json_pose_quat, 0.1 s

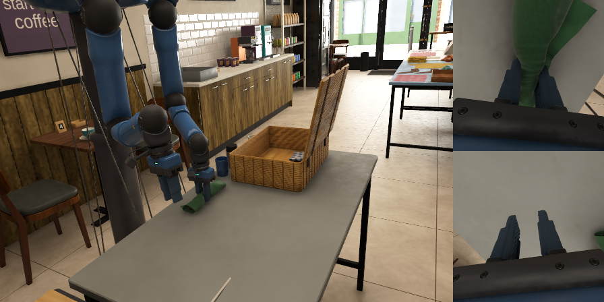R 315 -396 1011, 14 -5 -99, -85 50 -14, 29. L 268 -37 817, 0 -1 -100, -97 25 0, 24. Base. Camera 714 -1187 1451, -26 90 -34, 96 25 -7
{"right": {"position": [0.315, -0.396, 1.011], "rotation": [0.047, -0.496, 0.866, -0.055], "gripper": 0.029}, "left": {"position": [0.268, -0.037, 0.817], "rotation": [0.004, 0.611, -0.792, 0.002], "gripper": 0.024}, "base": [0.000, 0.000, 0.000]}

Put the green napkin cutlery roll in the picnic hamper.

{"right": {"position": [0.316, -0.396, 1.011]}, "left": {"rotation": [0.002, 0.611, -0.792, 0.000], "gripper": 0.016}}
